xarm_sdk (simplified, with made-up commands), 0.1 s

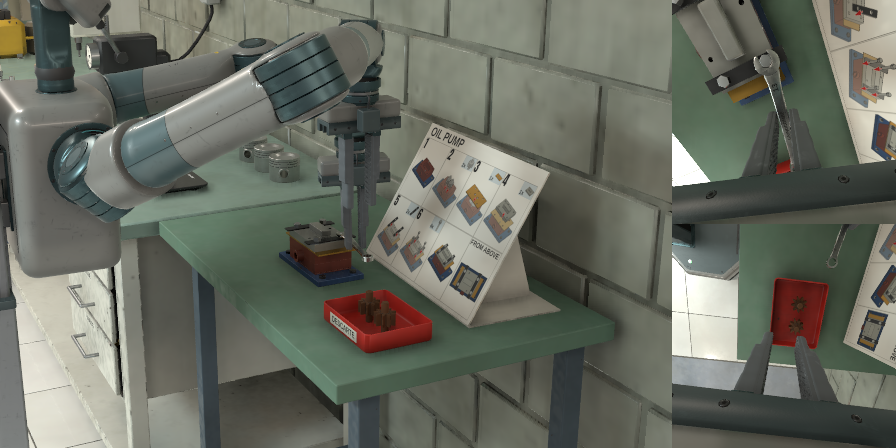R 483 -303 242, 0 0 -100, 100 0 0, 30. L 570 -104 92, 2 -1 -100, 97 -25 2, 15. Camera -249 -1834 756, 39 87 -31, 91 -41 0
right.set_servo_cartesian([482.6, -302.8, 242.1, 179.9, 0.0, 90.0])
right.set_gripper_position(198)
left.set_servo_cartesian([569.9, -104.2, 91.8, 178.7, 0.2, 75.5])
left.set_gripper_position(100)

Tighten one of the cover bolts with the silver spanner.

right.set_servo_cartesian([480.2, -302.5, 243.4, 179.8, 0.1, 90.1])
left.set_servo_cartesian([546.3, -97.6, 92.1, 180.3, 0.0, 62.0])
left.set_gripper_position(1)
